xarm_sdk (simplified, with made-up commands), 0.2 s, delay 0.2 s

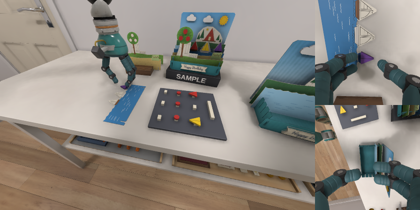R 440 -216 275, 0 0 -100, 98 -20 0, 19, tips 0 -19 129, 12 17 130, -12 17 131. L 505 213 32, 0 -1 -100, 4 100 -1, 35, tips 0 26 146, 12 -25 147, -12 -25 147. Base. Head 11 43. Camera 189 16 230, 72 14 -68, 19 -98 0
right.set_servo_cartesian([440.2, -216.4, 274.7, -179.9, 0.3, 78.2])
right.set_gripper_position(125)
right.move_thumb(0.0, -18.6, 129.3)
right.move_index(11.5, 16.8, 130.1)
right.move_middle(-11.5, 17.5, 130.7)
left.set_servo_cartesian([505.3, 213.0, 32.4, -179.3, 0.1, 177.5])
left.set_gripper_position(234)
left.move_thumb(0.0, 26.4, 145.6)
left.move_index(11.5, -25.3, 146.6)
left.move_middle(-11.5, -25.4, 146.6)
base.move(0.0, 0.0, 0.0)
head.move(11.1, 42.9)

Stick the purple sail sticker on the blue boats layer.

right.set_servo_cartesian([440.3, -216.3, 274.7, -179.9, 0.3, 78.2])
right.set_gripper_position(124)
right.move_thumb(0.0, -18.8, 129.4)
right.move_index(11.5, 16.9, 130.1)
right.move_middle(-11.5, 17.7, 130.8)
left.set_servo_cartesian([502.3, 183.4, 26.8, -179.3, 0.1, 177.5])
left.set_gripper_position(235)
left.move_thumb(0.0, 26.5, 145.6)
left.move_index(11.5, -25.5, 146.5)
left.move_middle(-11.5, -25.6, 146.6)
